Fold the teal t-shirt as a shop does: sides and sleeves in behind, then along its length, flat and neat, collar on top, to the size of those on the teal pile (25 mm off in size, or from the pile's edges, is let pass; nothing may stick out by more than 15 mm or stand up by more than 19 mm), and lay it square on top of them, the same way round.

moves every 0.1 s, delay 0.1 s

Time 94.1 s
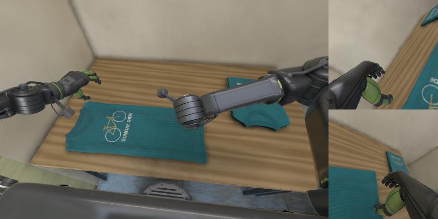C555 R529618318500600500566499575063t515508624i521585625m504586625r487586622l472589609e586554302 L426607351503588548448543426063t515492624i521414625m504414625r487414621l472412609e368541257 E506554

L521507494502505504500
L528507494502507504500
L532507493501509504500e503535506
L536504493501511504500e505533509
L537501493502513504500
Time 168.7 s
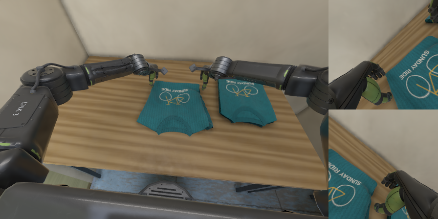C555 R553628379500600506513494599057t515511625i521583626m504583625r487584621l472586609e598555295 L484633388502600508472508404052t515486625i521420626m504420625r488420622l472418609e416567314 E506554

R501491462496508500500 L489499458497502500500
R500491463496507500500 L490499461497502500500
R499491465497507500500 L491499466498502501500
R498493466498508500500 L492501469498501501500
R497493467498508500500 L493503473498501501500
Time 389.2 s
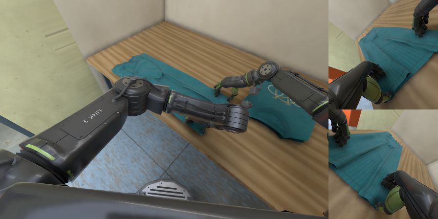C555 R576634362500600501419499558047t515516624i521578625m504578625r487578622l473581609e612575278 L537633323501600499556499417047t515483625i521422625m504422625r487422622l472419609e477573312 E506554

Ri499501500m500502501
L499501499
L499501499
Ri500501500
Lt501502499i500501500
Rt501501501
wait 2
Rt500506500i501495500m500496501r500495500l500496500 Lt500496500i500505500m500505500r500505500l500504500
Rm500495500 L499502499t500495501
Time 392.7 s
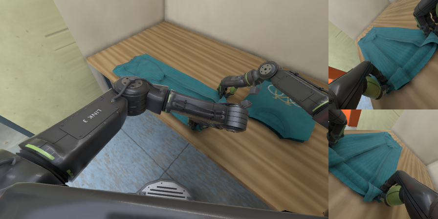C555 R576634362499600501419499558001t516537625i522552626m506553626r487548622l472549610e612575278 L537633323501600499556498417003t516467624i521450625m508448626r487453622l473451610e477574312 E506554

Lt505456476
Rt506547473i496472486m501484492
Ri496472485
Lm498516492
R500504498t506547472
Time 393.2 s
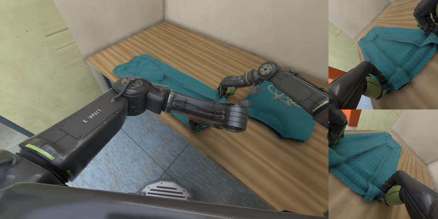C555 R576634362499600501419499558000t516537625i522552626m506553627r487547622l472549610e613575278 L537633323501600499556498417003t516466624i521451625m507448626r487453622l473451610e477573312 E506554

hold
Lt506455475m501516491
hold
R499503497
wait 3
R500504498
hold
hold
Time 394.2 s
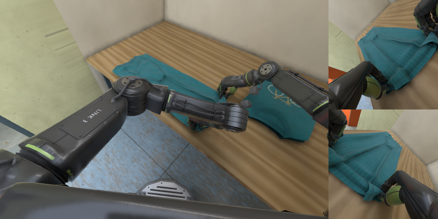C555 R576634362499600501419499558000t516537625i522552626m506553627r487547622l472549610e612575278 L537633323501600499556498417002t516466624i521450625m504448627r487453622l473451610e477573312 E506554

R500503498 L499502499
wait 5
R500500497 L499499498
R501496497 L499495497500500501500
R502490497 L499488497
R502483497499500499500m499483491 L500482496501501501500
R501478498 L500479496
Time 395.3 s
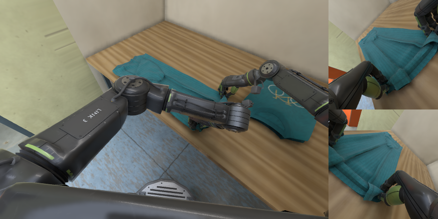C555 R576631361500600500419500558000t516537625i522552626m506553627r487547622l472549610e613573277 L537630322500600499556499417002t516466624i521450625m504448627r487453622l473451610e477571311 E506554

R500477498499500499500 L500478497
R500478498 L499478498499500499500
R500478499499500499500 L500478499
R500477498498500498500 L500478499499500499500e499485503
R499477498 L500478498499500499500e499483503
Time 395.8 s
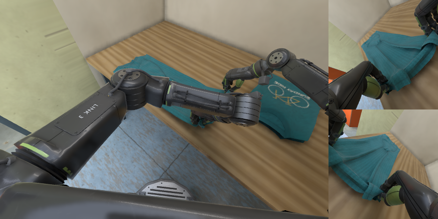C555 R577620361502600498419502558000t515537625i522552626m504553627r487547622l472549610e615568278 L538619321501600499555498417002t516466624i521450625m504448627r487453622l473451610e477565313 E506554

R499478499499500499500 L499479499499500499500e501483502
R500480499499499499500 L499480499498500499500e501480502
R499484499499500499500 L499485499e499481502
R499490499499500499500 L499490499499500499500e500487501
R499493499 L499494499500500499500
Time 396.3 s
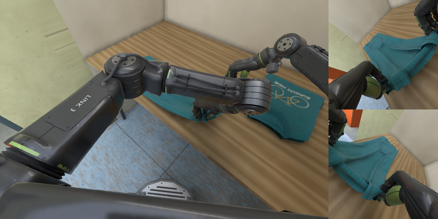C555 R577610360503600496419505558000t515537625i522552626m504553627r487547622l472549610e615564279 L538609321503600496555495417002t516466624i521450625m504448627r487453622l473451610e477556314 E506554

hold
hold
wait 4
L499500499
hold
L499499499
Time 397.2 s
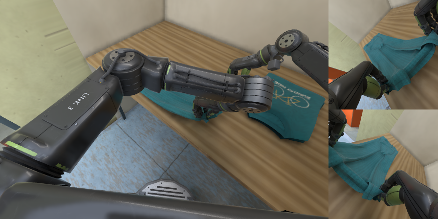C555 R577609360504600496418506557000t515537625i522552626m504553627r487547622l472549610e615564279 L538609321503600496555495417002t516466624i521450625m504448627r487453622l473451610e476556314 E506554

hold
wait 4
R499496499 L499496499
R499493499 L499493498e501490500
R500489498 L500490498e502487500
R500487497500500499500e500497500 L500488498499500499500e502486499
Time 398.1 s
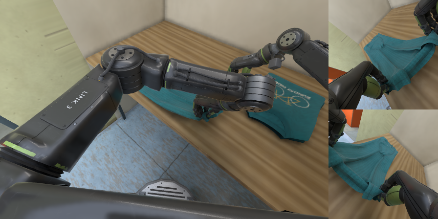C555 R578607360504600495418506557000t515537625i522552626m504553627r487547622l472549610e615563279 L538606321503600496555495417002t516466624i521450625m504448627r487453622l473451610e477553314 E506554

R501483498e500491501 L500484497e501480498
R500481498499500499500 L500481497e500476498
R501476498 L500477498500500499500e501474497
R500475497500500499500 L500475498499500499500e500473496
R500473498500500499500 L500473498499499499500e499473495
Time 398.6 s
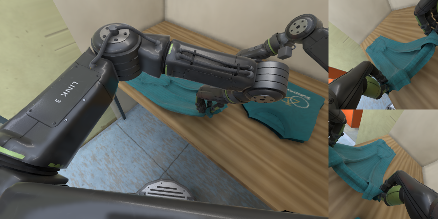C555 R579597359505600495419507558000t515537625i522552626m504553627r487547622l472549610e615557279 L539596320505600495555493417002t516466624i521450625m504448627r487453622l473451610e476540313 E506554

R499471498499500499500 L500471498499499499500e499473494
R499470499499500498500 L499471499499500499500e499473493
R499470499499500498500 L498470500499500498500e496471492
R498467499499500498500 L497467500498500498500e496471491
R497464500498500498500 L497465500498500498500e495471490
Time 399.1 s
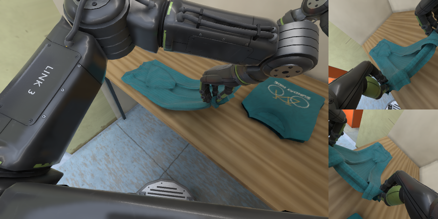C555 R579581359508599493419510558000t515537625i522552626m504553627r487547622l472549610e613550282 L539580320507599493555490417002t516466624i521450625m504448627r487453622l473451610e474524309 E506554

R496464501498500498500 L497465501498500498500e494476491
R496468501498500498500 L496468502498500498500e494479491
R496475502498500497500 L495475502498500498500e494481492
R495483503498500497500 L495483503498500498500e493488496
R491493506498500498500 L492494506498500498500
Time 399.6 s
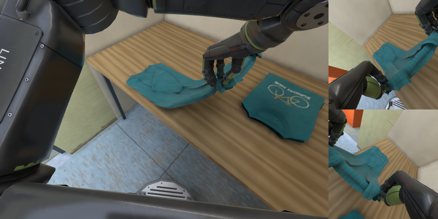C555 R577566361511599489419516557000t515537625i522552626m504552627r487547622l472549610e607541287 L538565321511599489554485418002t516466624i521450625m504448627r487453622l473451610e470513305 E506554

R487503510498500498500 L487503510498500497500
R482510515498500497500 L481510515498500497500
R478513518498500497500 L477513519498500498500
R477515518498500497500 L477515519498500498500
R478515517 L479516517498500498500
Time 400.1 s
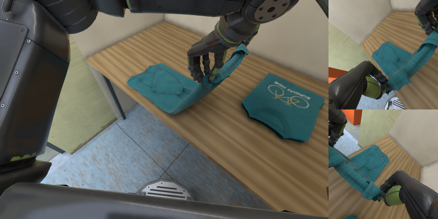C555 R568572369516598485420522556000t515537625i522552626m504552627r487547622l472549610e595541296 L529571329515598485554479418002t516466624i521450625m504448626r487453622l473451610e459517311 E506554

R481515514499500498500 L482516514498500498500
R484516513 L483515513
R485517512500500499500 L484516512
R486516511500500499500 L486516511500500499500
R487515509500500499500 L488516510499500499500
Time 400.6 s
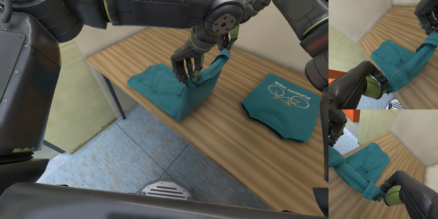C555 R560581377518597483421524556000t515537625i522552626m504552627r487547622l472549610e584544302 L521580337518597483553476419002t516466624i521450625m504448626r487453622l473451610e450523315 E506554

R489514507 L488514508499500499500
R491512506500500499500 L491512506
R493509504 L493509504
R494506502 L495507503
R497504501 L496505502500499499500
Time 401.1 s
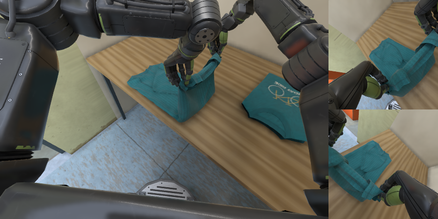C555 R556588381519597483421525556000t515537625i522552626m504552627r487547622l472549610e577546305 L517587341518597482553475419002t516466624i521450625m504448626r487453622l473451610e447527316 E506554

R498502499
R499500498 L499500499500500500500
hold
hold
hold
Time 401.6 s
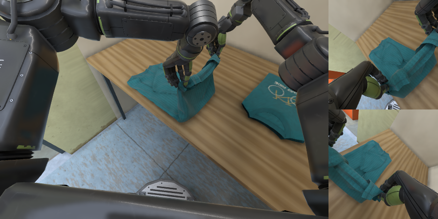C555 R556588381519597483421525556000t515537625i522552626m504552627r487547622l472549610e576546305 L517588341519597482553475419002t516466624i521450625m504448626r487453622l473451610e446528317 E506554

R499499498499500500500
hold
hold
hold
hold
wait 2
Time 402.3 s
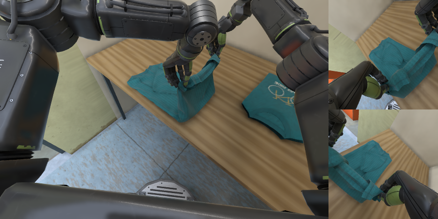C555 R556588381519597482421526556000t515537625i522552626m504552627r487547622l472549610e575546306 L517588341519597482553475419002t516466624i521450625m504448626r487453622l473451610e446528317 E506554

hold
B501501500
R500499497 L500499498
R501499496 L501499497 B502503499
R502499495 L502499496 B502504499
R502498495 L503499495 B503505499
R502499494 L503499494 B504506499
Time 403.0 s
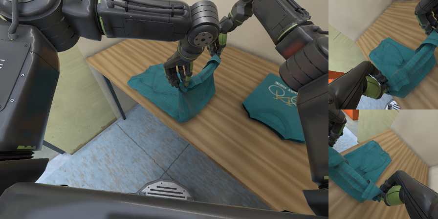C555 R557588380519597482421526556000t515537625i522552626m504552627r487547622l472549610e577547305 L517588340519597482553475419002t516466624i521450625m504448626r487453622l473451610e447528317 E506554

R504499493 L504498494 B505508498
R505499493500499500500 L505499494 B505509498
R505498493 L506499493500499499500 B506509498
R506498492 L506499491 B507510498
R507499491 L507499490 B507511497
